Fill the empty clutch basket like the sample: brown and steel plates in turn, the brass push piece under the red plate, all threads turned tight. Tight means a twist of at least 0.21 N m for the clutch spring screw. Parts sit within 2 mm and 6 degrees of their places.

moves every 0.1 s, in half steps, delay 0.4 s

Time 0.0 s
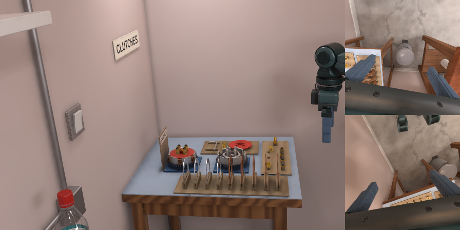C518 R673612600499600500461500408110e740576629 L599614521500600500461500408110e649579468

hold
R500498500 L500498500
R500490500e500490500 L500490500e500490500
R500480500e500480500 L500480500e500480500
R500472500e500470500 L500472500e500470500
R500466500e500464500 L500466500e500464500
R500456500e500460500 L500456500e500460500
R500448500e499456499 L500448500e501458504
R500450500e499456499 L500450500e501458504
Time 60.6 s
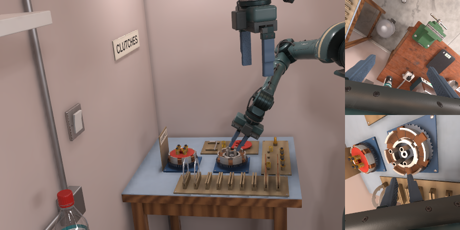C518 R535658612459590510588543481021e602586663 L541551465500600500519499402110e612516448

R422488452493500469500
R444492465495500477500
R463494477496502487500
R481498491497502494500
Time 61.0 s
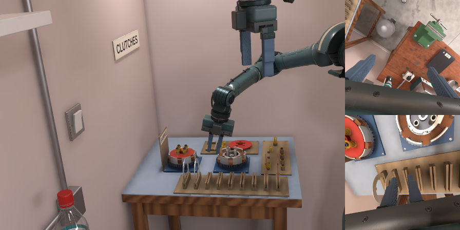C518 R515654600486599503597514479021e580591645 L541551465500600499519499402110e612516449

R493500498
hold
R500500503
R500502503
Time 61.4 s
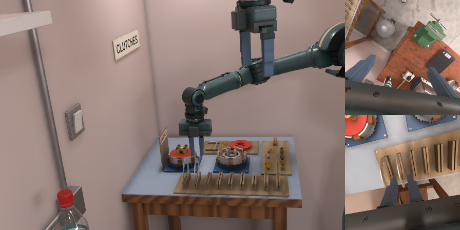C518 R506653594499600500598501478021e571592632 L541551465500600500519499402110e612516449

R500514503
R500526500
R500528500
R500524500
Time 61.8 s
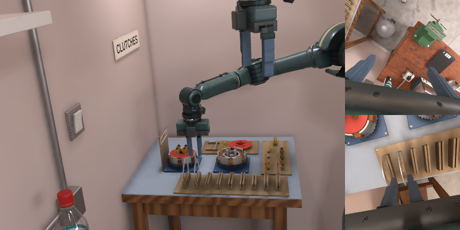C518 R506653594499600500598501478021e571592632 L541551465500600500519500402110e612516449

R500514500501500501500
R500508500501500501479
hold
hold
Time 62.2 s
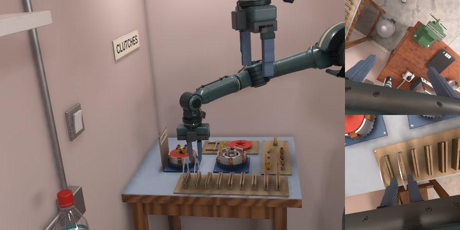C518 R505658594499600500598501478021e571594631 L541551465500600500519500402110e612516448

hold
R500498500
R500478500
R501454501
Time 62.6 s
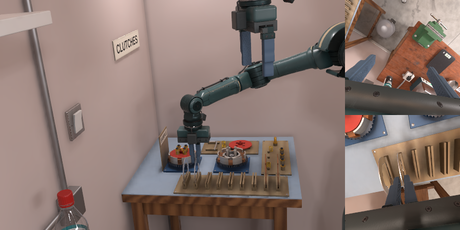C518 R505659594498600501598502478001e571595631 L541551465500600500519500402110e612516448

R516452515503500516500
R533464530508500533500e551480583
R550482544509500546500e573480598
R561494547510498553500e585478596
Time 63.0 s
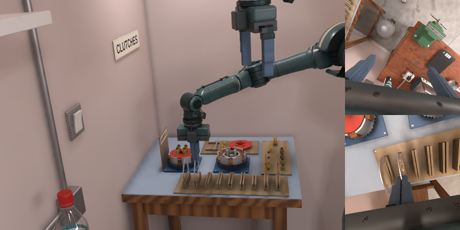C518 R506655594498600500598502478001e571593632 L541551465500600500519500402110e612516448

R567504547513498556500e592482587
R569506546511500557500
R569508546512500554500
R567512547510498553500
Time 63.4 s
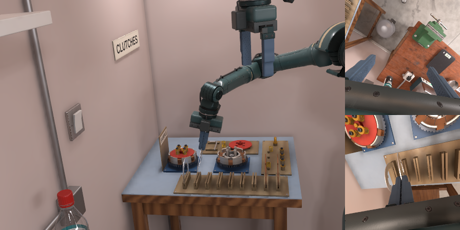C518 R516650603466594508592535480001e586588652 L541551465500600500519500402110e612516448

R566512546509498551500
R564512544510500550500
R564510544510500550500
R559510541509500549500
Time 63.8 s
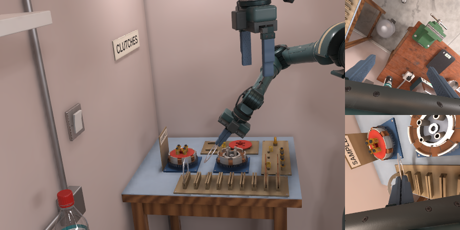C518 R533653615428568516566573486001e604585664 L541551465500600500519500402110e612516448

R554508535509500543500
R539506522507498531500
R523502514503498521500
R510500505501500510500
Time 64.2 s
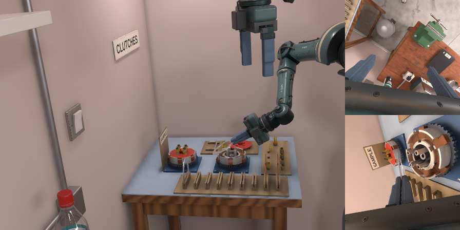C518 R545655623411541520540591492001e612585667 L541551465500600500519500402110e612516448

R501500501
hold
hold
hold
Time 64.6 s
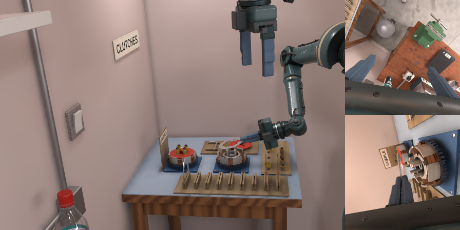C518 R552656626405525520524597495001e613589667 L541551465500600500519500402110e612516448

R500516500501502501500
R497534500503502506500
R497536500
R500528500500500503500
R501524499
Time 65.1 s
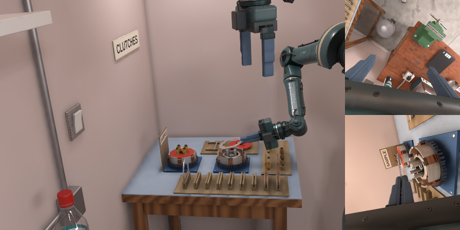C518 R551659626405524521524597496001e613590666 L541551465500600500519500402110e612516448

R500520500500500500510
R500510500500500500507
R500504500
hold
